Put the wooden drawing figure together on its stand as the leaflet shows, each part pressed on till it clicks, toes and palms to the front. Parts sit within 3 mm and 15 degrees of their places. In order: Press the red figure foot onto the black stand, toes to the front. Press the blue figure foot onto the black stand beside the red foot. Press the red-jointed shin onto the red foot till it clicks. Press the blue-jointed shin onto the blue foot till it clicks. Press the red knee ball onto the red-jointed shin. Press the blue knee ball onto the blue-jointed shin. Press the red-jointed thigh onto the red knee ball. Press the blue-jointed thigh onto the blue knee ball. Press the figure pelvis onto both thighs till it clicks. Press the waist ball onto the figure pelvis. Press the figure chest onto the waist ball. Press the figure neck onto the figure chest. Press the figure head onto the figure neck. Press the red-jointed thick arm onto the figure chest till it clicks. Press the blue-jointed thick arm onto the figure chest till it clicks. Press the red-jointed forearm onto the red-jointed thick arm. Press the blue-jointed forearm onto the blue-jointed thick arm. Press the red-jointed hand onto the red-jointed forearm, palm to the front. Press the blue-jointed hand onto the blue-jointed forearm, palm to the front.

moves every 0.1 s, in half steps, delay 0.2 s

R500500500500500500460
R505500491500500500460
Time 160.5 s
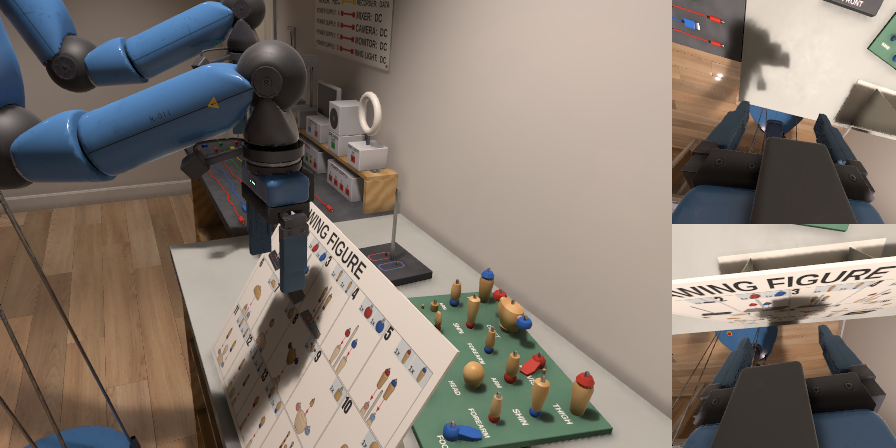C524 R483581392500600500547500412094e407544394 L460568496500600500547500412094e385535492

R515500478500502500460
R528500460498504502460
R537500441498504502460
R541498423498504502460
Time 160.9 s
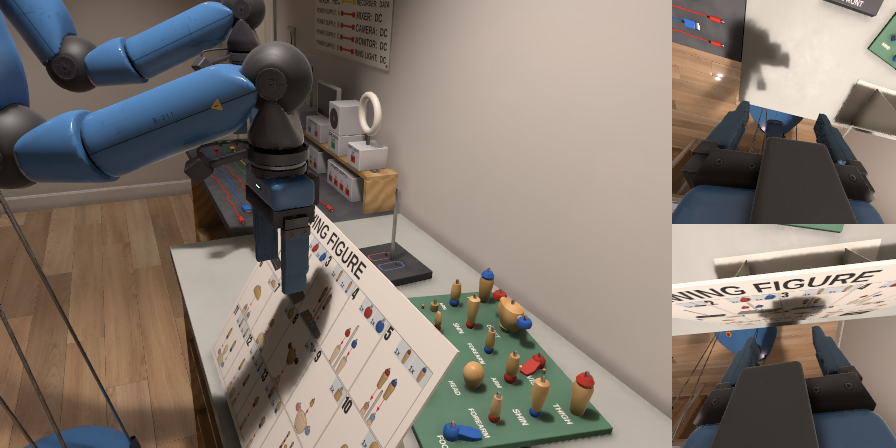C524 R487581387500600499546500411063e411544393 L460568496500600500547500412094e385535492

R545496412496506501466
R542494405496506501500
R535492400496506501500
R527488399496506501500
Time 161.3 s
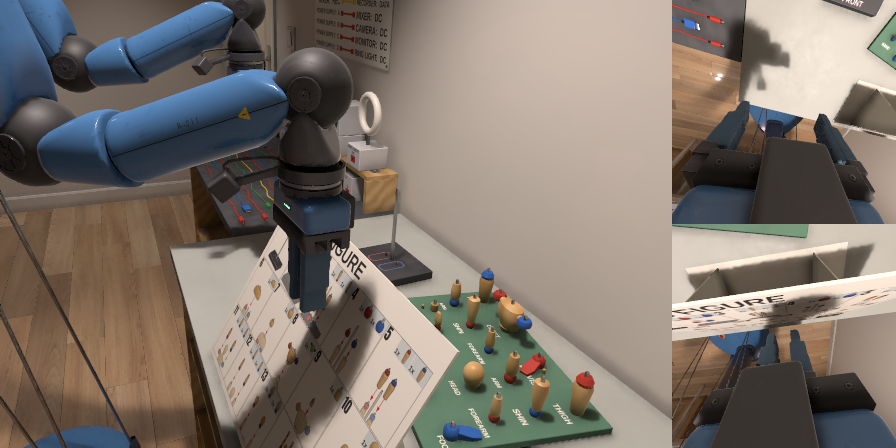C524 R496581368498600498542499409015e422540388 L461568496500600500547500412094e385535492

R521486398495506503500
R515486397497506504500
R509484396498504502500
R501482395498504502500
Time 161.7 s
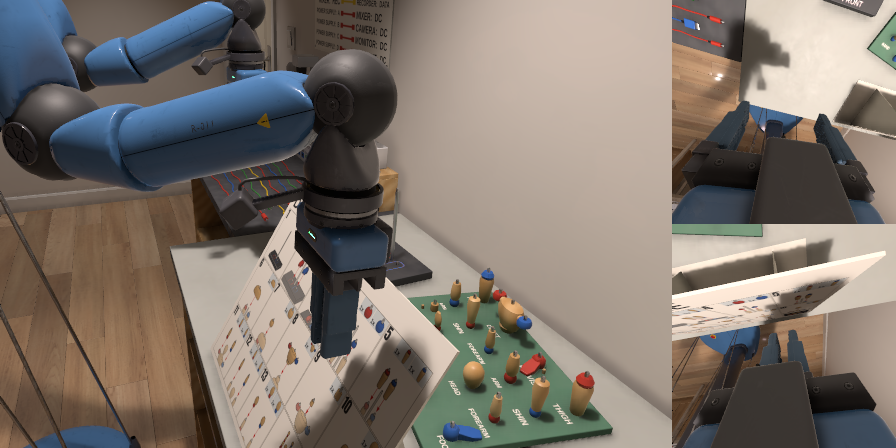C524 R502578346495600496538498408015e432535378 L461568496500600500547500412094e385535492

R495480396497506504500
R491478398497506504500
R484478399497504504500
R478476400497504504500
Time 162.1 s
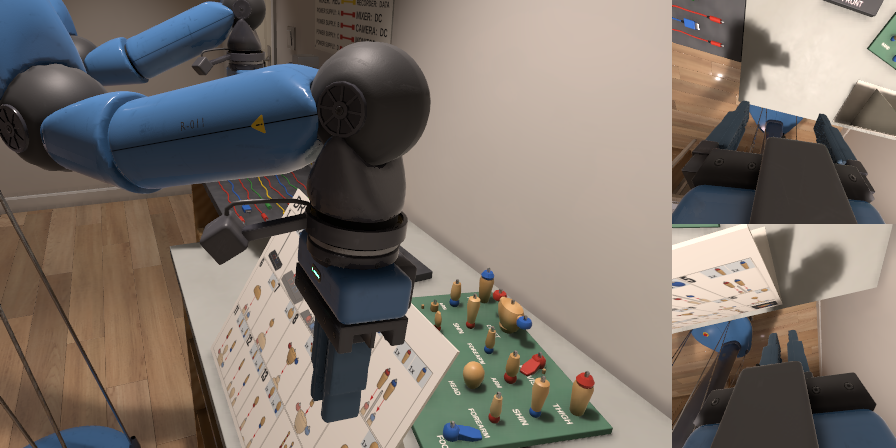C524 R501574322493600495535498406015e438528367 L461568496500600500547500412094e385535492

R474474401497506504500
R468474402497506504500
R463474406499504504500
R457472409499504504500
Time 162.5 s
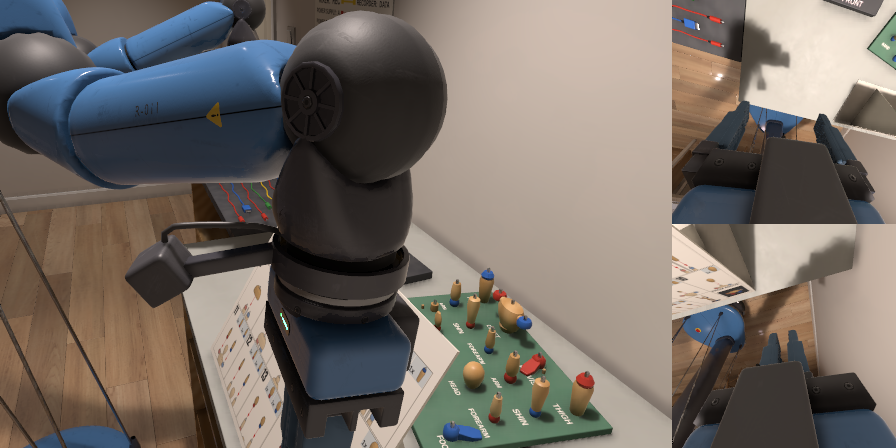C524 R495569300489599494531498405015e441520354 L461568496500600500547500412094e385535492

R452470410499504504500
R448470414499504504500
R444470415499504504500
R444472423499504504500
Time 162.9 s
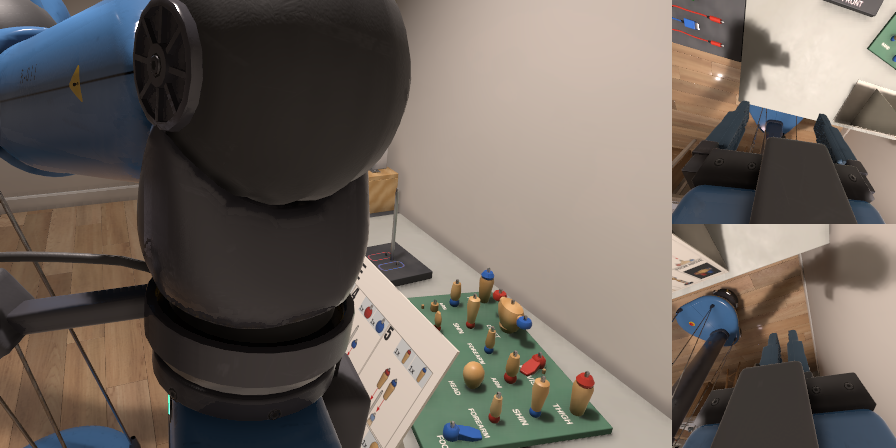C524 R485563280486599495528499404015e440511342 L461568496500600500547500412094e385535492

R447472434
R455478449500502502500
R467484463500502502500
R481490479
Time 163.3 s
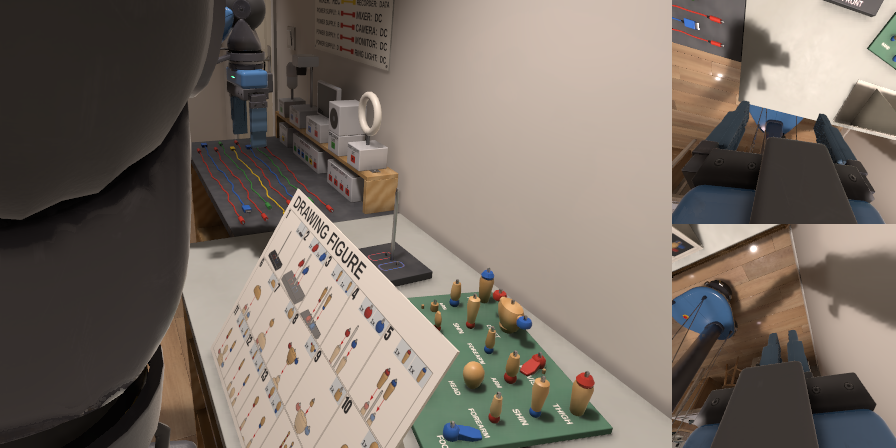C524 R474557265484599495526500403015e437504333 L461568496500600500547500412094e385535492

R491494493
hold
hold
hold
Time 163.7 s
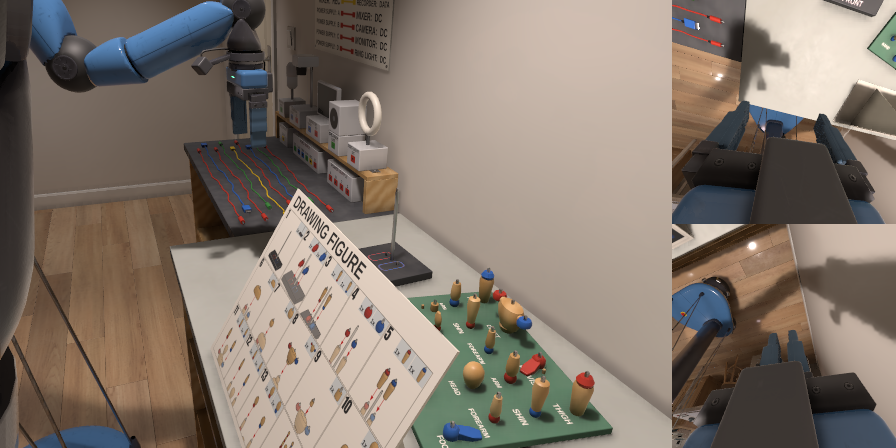C524 R471556262484599495526500403015e436503331 L461568496500600500547500412094e385535492

B500499502
R500500500 B499497509
B497494519
B495491528
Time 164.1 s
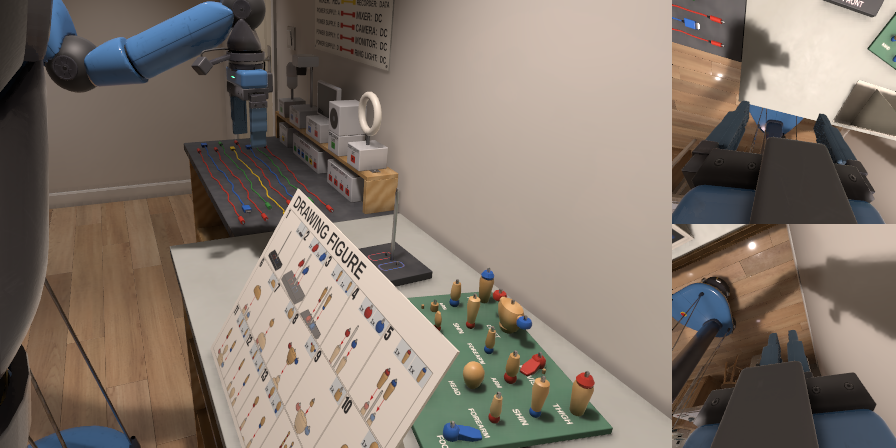C524 R473556263484599495527500404015e437503331 L460568496500600500548500412094e384535492

B494489536
B493486544
B492483551
B492481558
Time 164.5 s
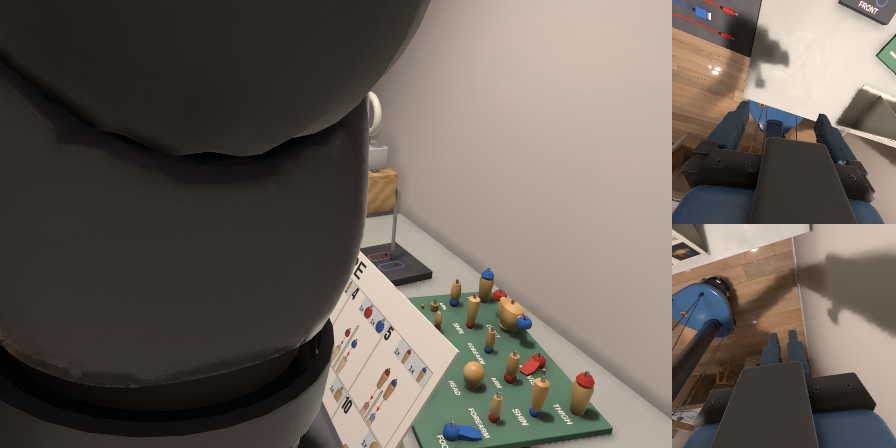C524 R491556272484599493537500407015e447503336 L453568503500600500557500418094e378535490

B491480564
B490478569
B490476573
B490475577
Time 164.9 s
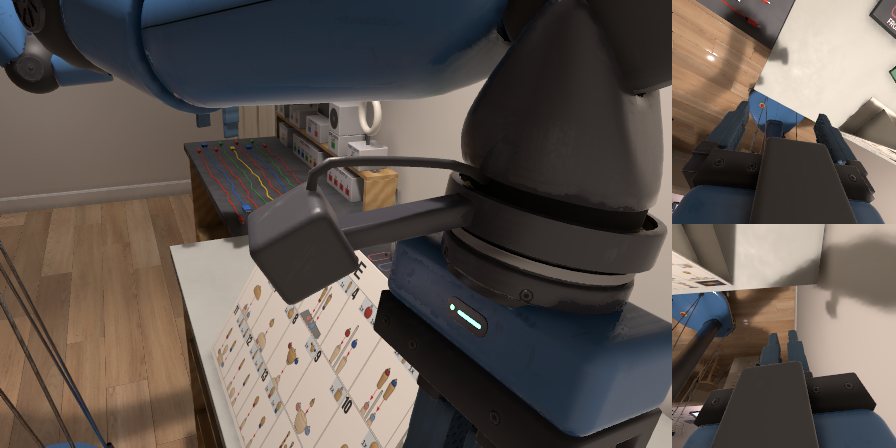C524 R520556293486599490554500416015e465503347 L438568511500600500572500430094e367535485

B489475579
B489474579
B489474579
B489475579
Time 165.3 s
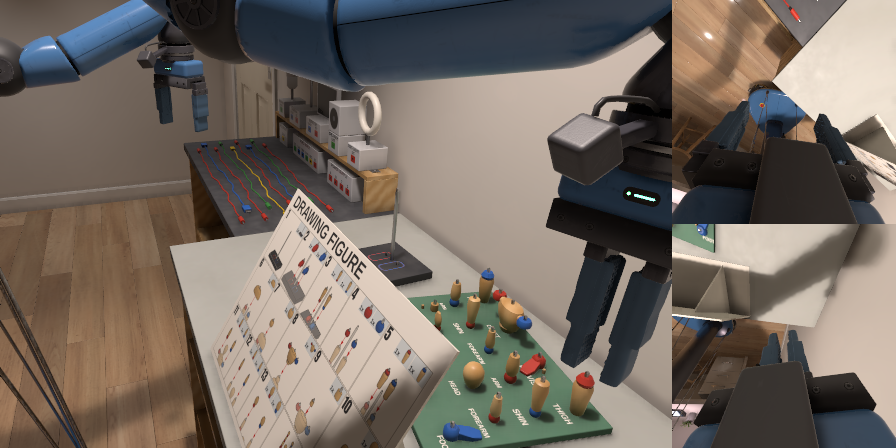C524 R551556326488599487573500431015e484503365 L418568518500600500586500450094e356535475

B489476576
B490476573
B491477569
B491480564
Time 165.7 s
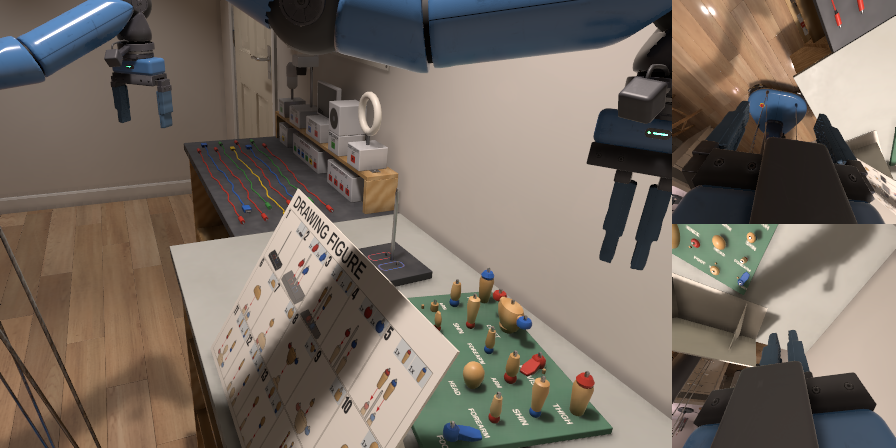C524 R572556364492599485587500450015e498503387 L398568520500600500596500471094e347535464

B491482557
B492484551
B494486544
B495489536
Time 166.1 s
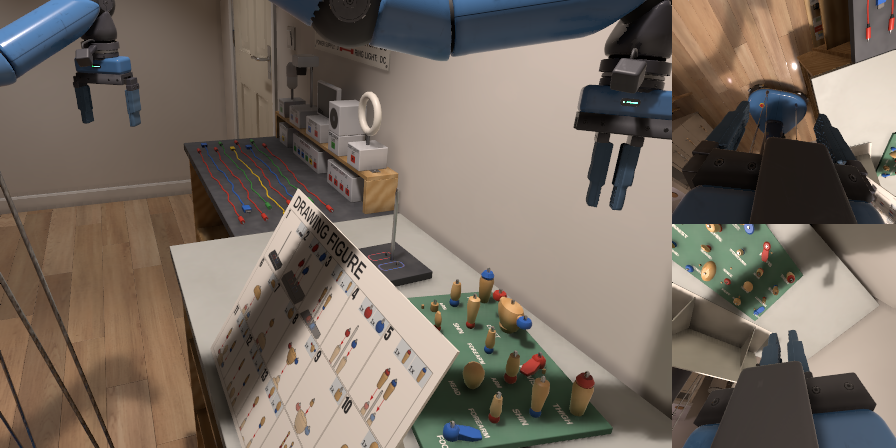C524 R582556397494598484594500467015e505503406 L382568519500600500599500489094e343535454

B496492527
B497494518
B498497509
hold
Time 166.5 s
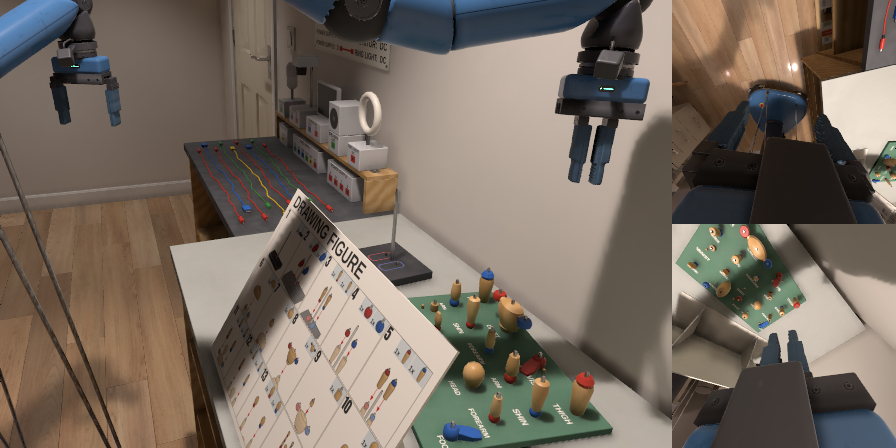C524 R584556413496598483597500476015e507503415 L375568517500600500600500498094e341535449

hold
hold
hold
hold
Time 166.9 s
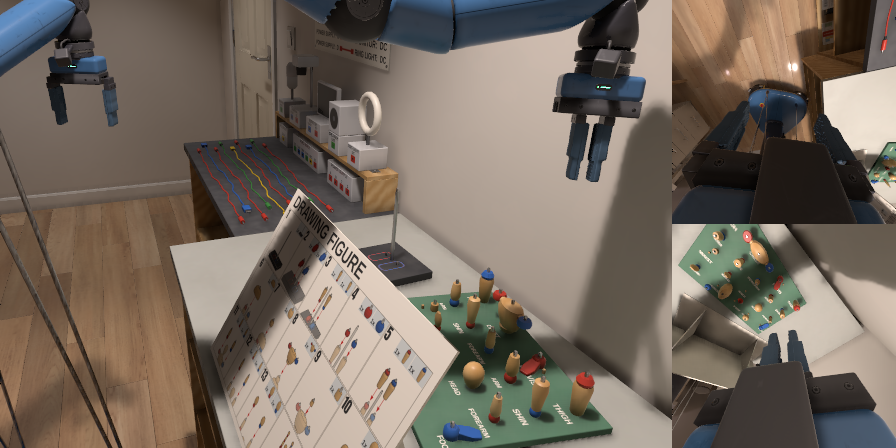C524 R584556414496599483597500476015e507503416 L374568516500600500600500499094e341535448

hold
hold
hold
hold
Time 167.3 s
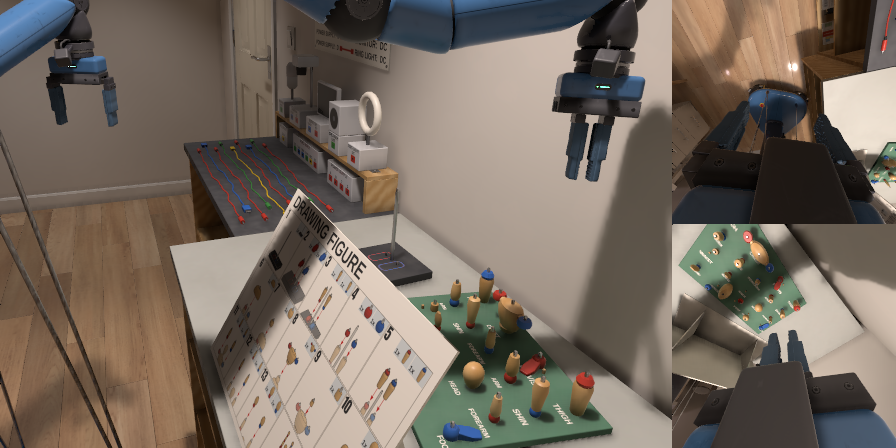C524 R584556414496599483597500476015e507503416 L374568517500600500600500499094e341535448

hold
R500506500e500506500 L500506500e500506500
R500518500e500518500 L500518500e500518500
R500530500e500532500 L500530500e500530500
R500538500e500538500 L500538500e500538500
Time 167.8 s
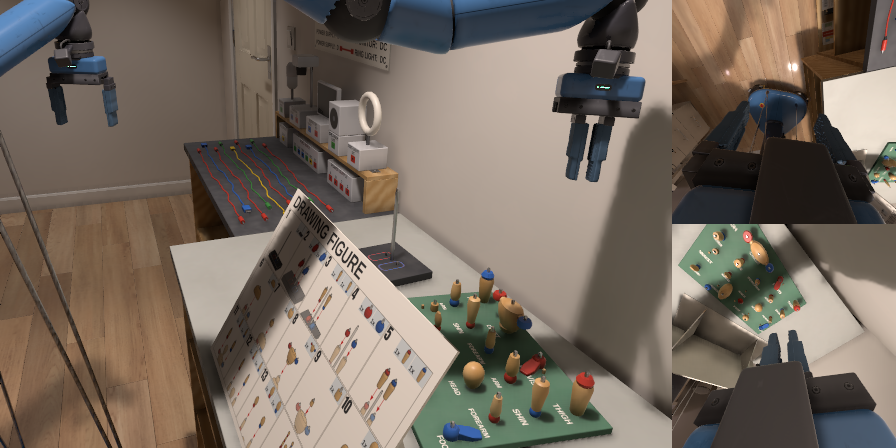C524 R584557414496599483597500476015e507504416 L374569517500600500600500499094e341536448

R500546500e500542500 L500546500e499542498
R500548500e500542500 L500550500e499542498
R500546500e500542500 L499548498e499542498
R500542500e500542500 L499542498e499542498
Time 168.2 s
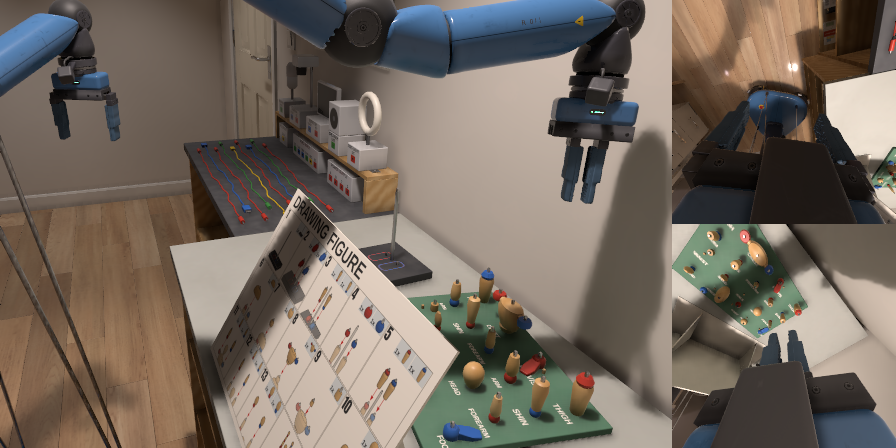C524 R584567414496599483597500476015e507513416 L374579517500600500600500499094e341545448

R500540500e500542500 L500540500e500542500
R499540498e500542500 L500540500e500542500
R499540498e500542500 L498540501e500540500
R498540501e500542500 L498540501e500540500
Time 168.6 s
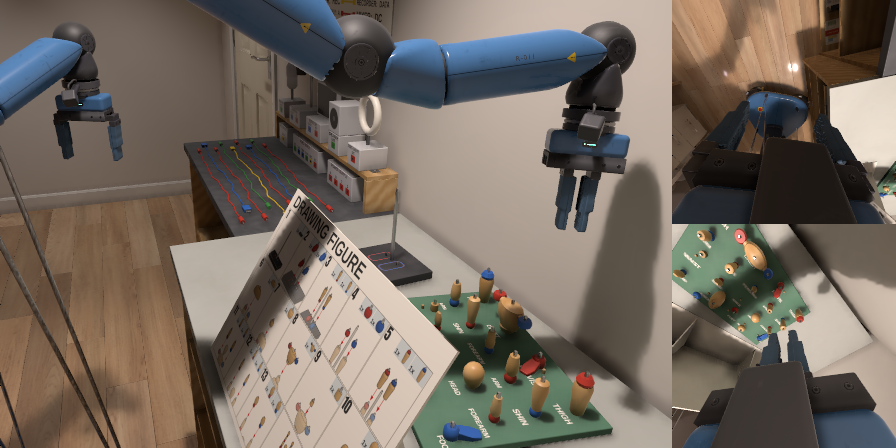C524 R584576414496599483597500476015e507523416 L374589517500600500600500499094e341555448

R500536500e500540500 L500536500e500540500
R500540500e500540500 L500538500e500540500
R500540500e500540500 L500540500e500540500
R500540500e500542500 L499540498e500540500
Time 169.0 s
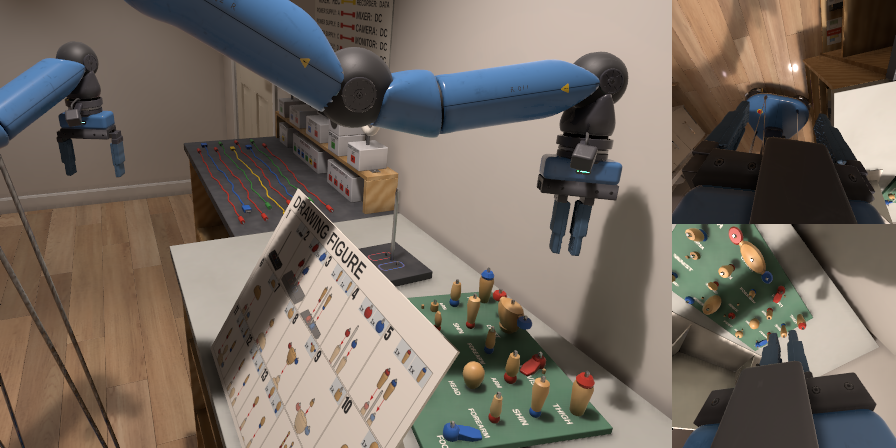C524 R584585414496599483597500476015e507532416 L374597517500600500600500499094e341564448

R500538500e500542500 L499538498e500542500
R500538500e500542500 L500540500e500542500
R500538500e500542500 L500540500e500540500
R500532500e500540500 L500532500e501540502
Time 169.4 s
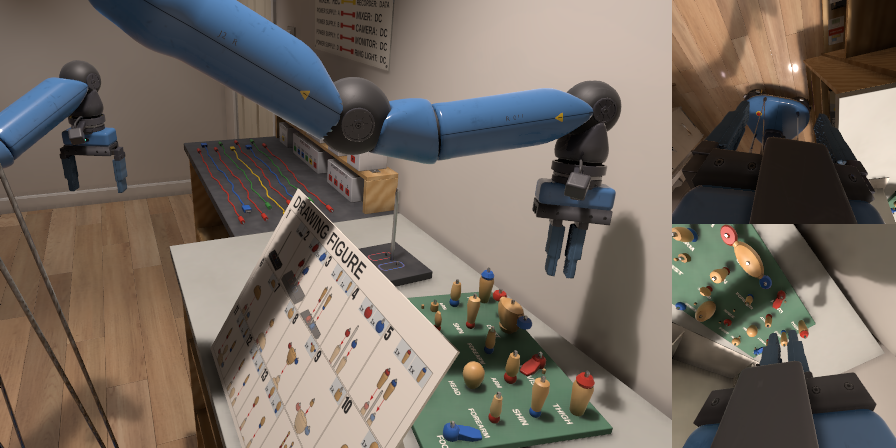C524 R584594414496599483597500476015e507541416 L374607517500600500600500499094e341573448

R499522498e500534500 L500522500e501532504
R499510498e500518500 L500510500e501516502
hold
hold
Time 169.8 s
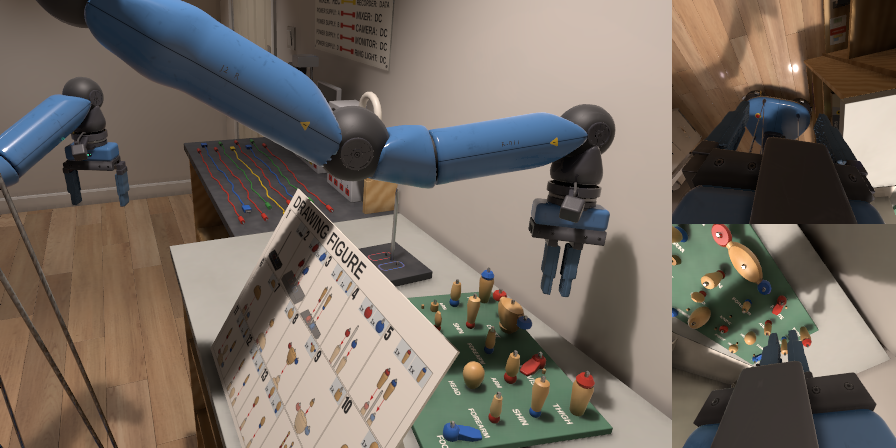C524 R584601414496599483597500476015e507548416 L374613517500600500600500499094e341580448

hold
hold
hold
E489499
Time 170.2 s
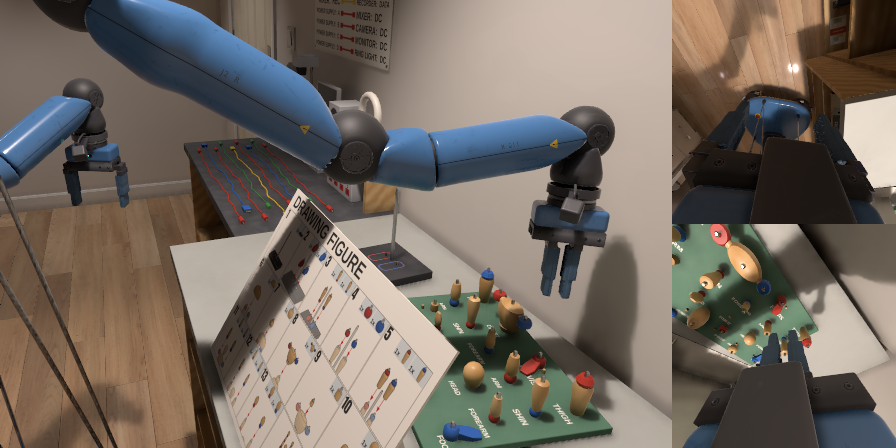C524 R584601414496599483597500476015e507548416 L374613517500600500600500499094e341580448

E463496
E430492
E399488
E379485
E374485
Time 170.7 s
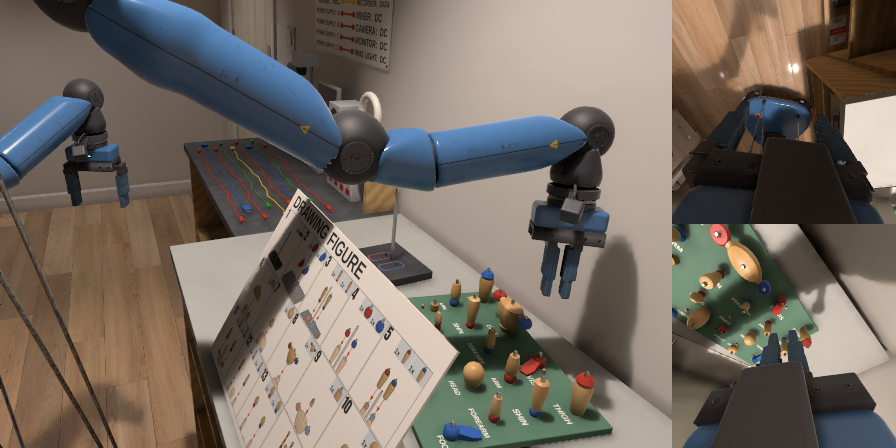C524 R584601414496599483597500476015e507548416 L374613517500600500600500499094e341580448

E386487
E413490
E448494
hold
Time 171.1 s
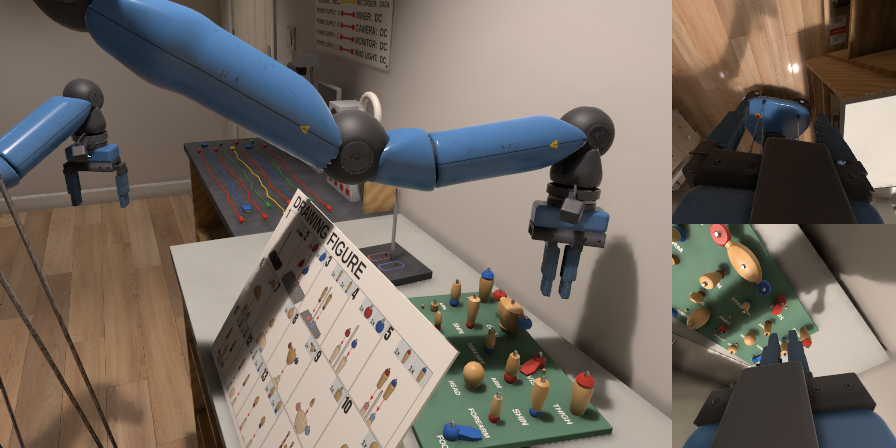C524 R584601414496599483597500476015e507548416 L374613517500600500600500499094e341580448

hold
hold
hold
hold
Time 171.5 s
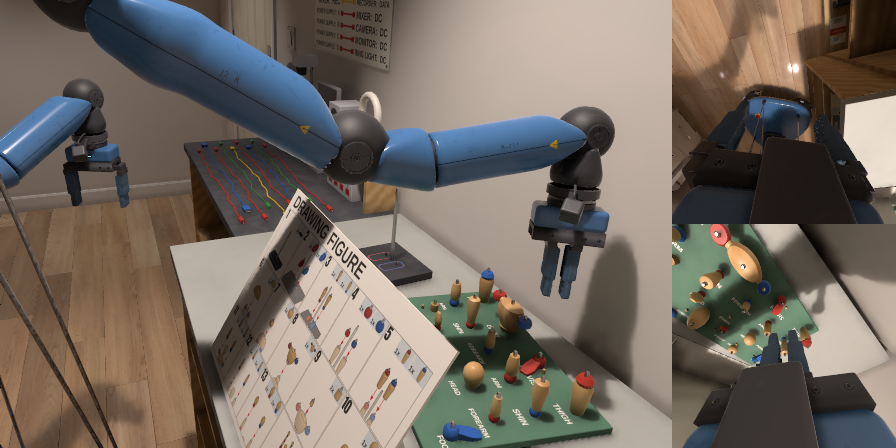C524 R584601414496599483597500476015e507548416 L374613517500600500600500499094e341580448

hold
R499508502500494500500
R499518502500484500500
R499530502500474500500
R499538502500468500500
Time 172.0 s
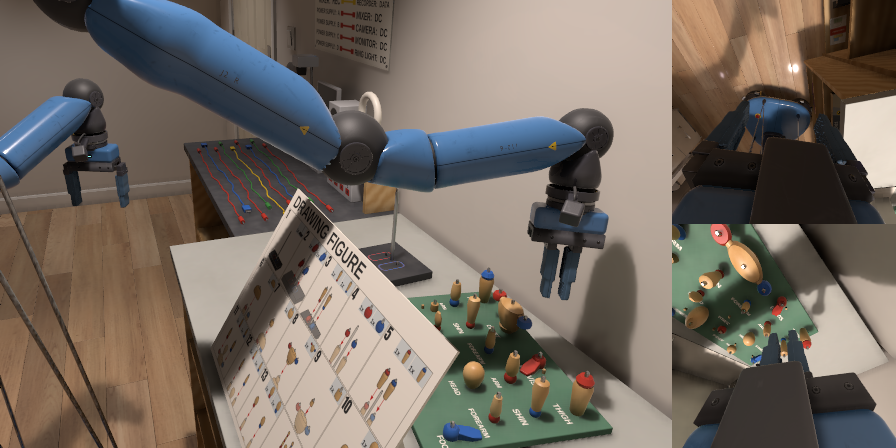C524 R584603414497599483598500482015e506549416 L374613517500600500600500499094e341580448

R500544504500466500500
R500546504500464500500
R500544504500462500500
R499542504500464500500
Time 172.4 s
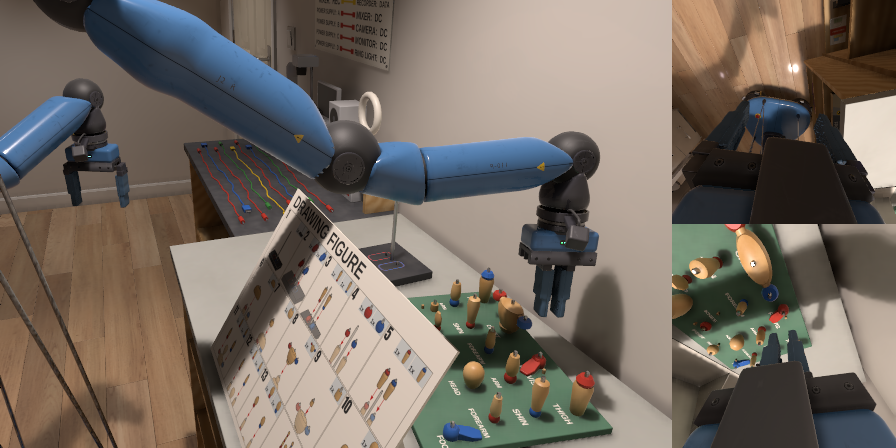C524 R584612415501599483600500507015e504552416 L374613517500600500600500499094e341580448

R499538502500470500500
R501530503501476498500
R499520502501482498500
R499512502500488500500
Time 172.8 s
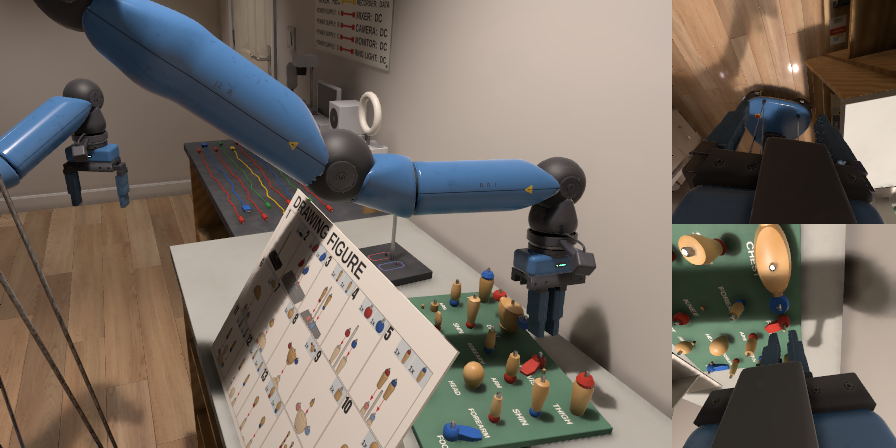C524 R584621415505599484595500531015e502555416 L374613517500600500600500499094e341580448

R500508500500494500500
R500504500500496500500
hold
hold
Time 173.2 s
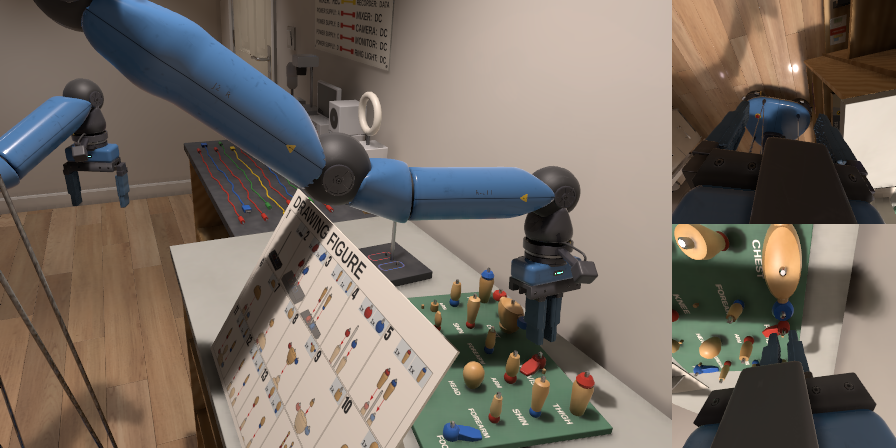C524 R584623416506599484593500537015e501555416 L374613517500600500600500499094e341580448

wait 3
R498512499
R498524499
R499526497
R501520498
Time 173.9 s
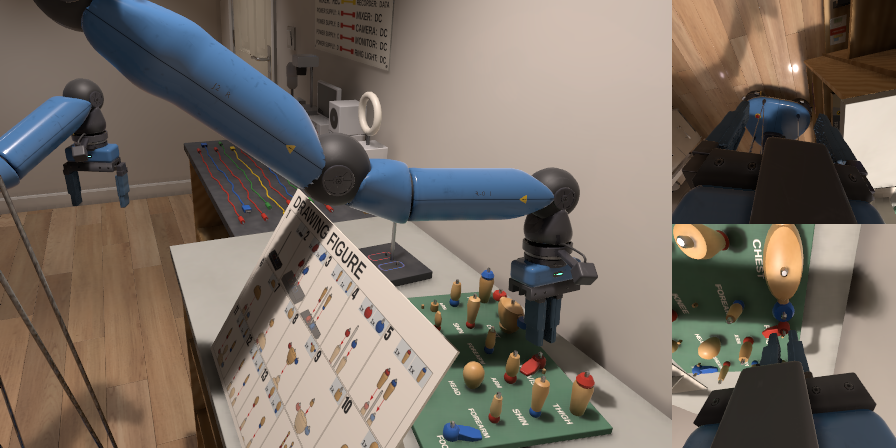C524 R584625416506599484593500537015e501555416 L374613517500600500600500499094e341580448

R500514500
R500508500
hold
hold
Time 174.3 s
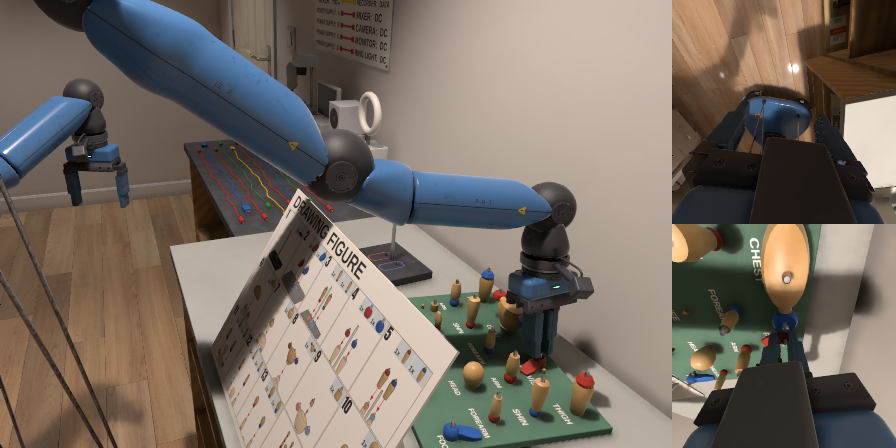C524 R584629415506599484593500537015e502554416 L374613517500600500600500499094e341580448

R500498500500500500486
R500500500
hold
hold
hold
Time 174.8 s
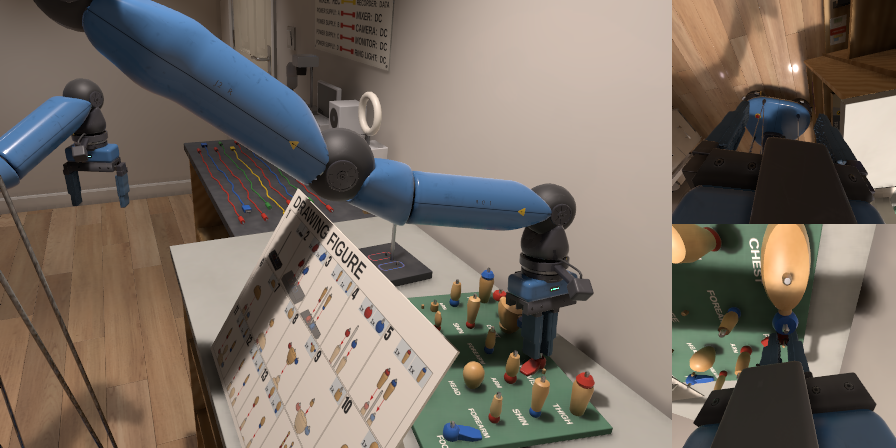C524 R584629415506599484593500537015e503554416 L374613517500600500600500499094e341580448

hold
hold
hold
R500484500
R502464501498498499500
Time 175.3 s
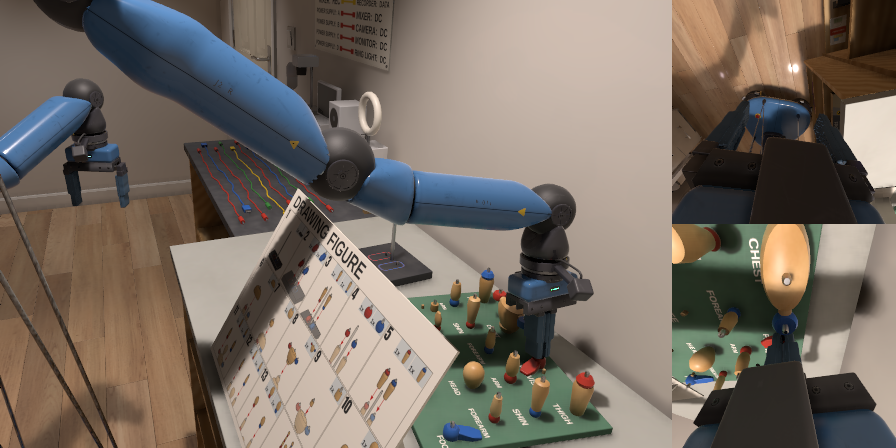C524 R584629415506599484593500537005e503554416 L374613517500600500600500499094e341580448

R504442501496498499500
R504428506494502498500
R501434520493512497500
R496452531491520496500
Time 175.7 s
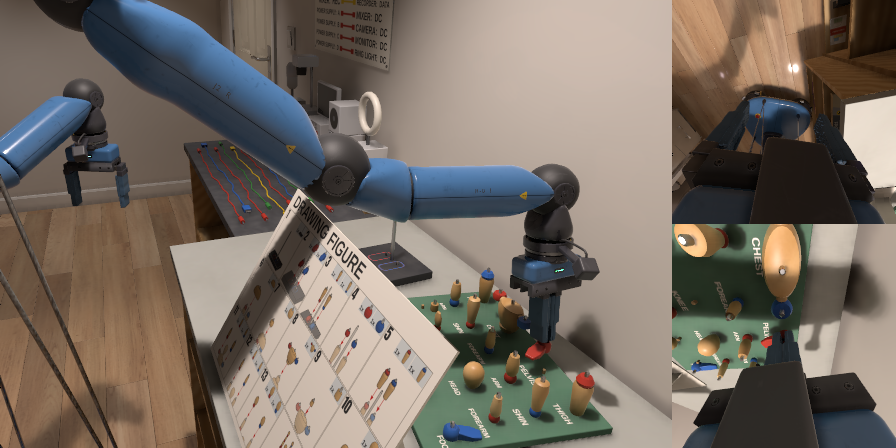C524 R585618416508598482593500537005e501556417 L374613517500600500600500499094e341580448

R495470530490518498500
R495484524494512500500
R496494526498506499500
R497496535
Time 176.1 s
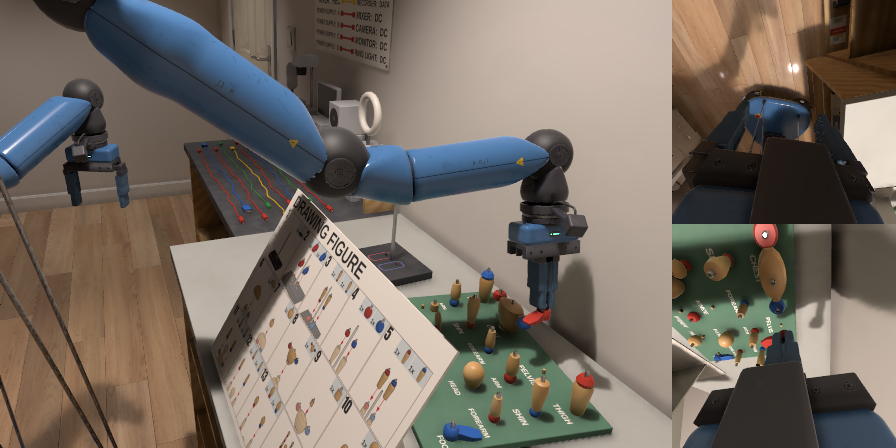C524 R584610422507596475597500526005e501554422 L374613517500600500600500499094e341580448

R493496555503502499500
R488496573504502500500
R485494587504502500500
R480492595504502500500
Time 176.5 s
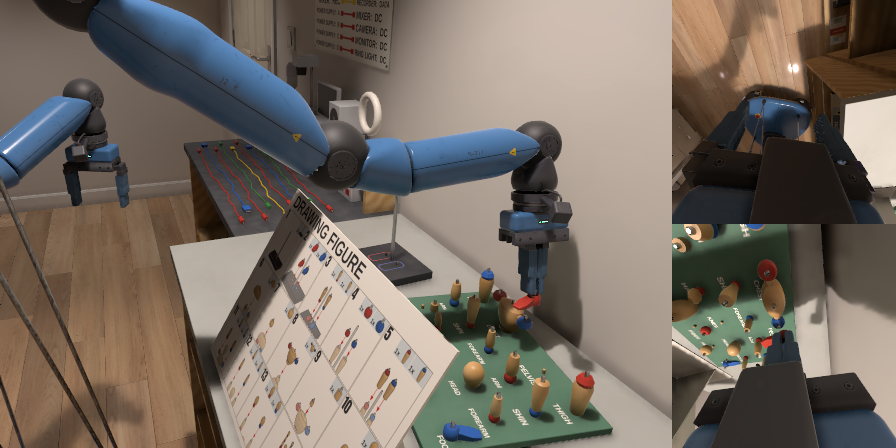C524 R582609434507597476597499524005e501553427 L374613517500600500600500499094e341580448

R474494597504502501500
R473494597504504501500
R471490596504504500500
R464492596
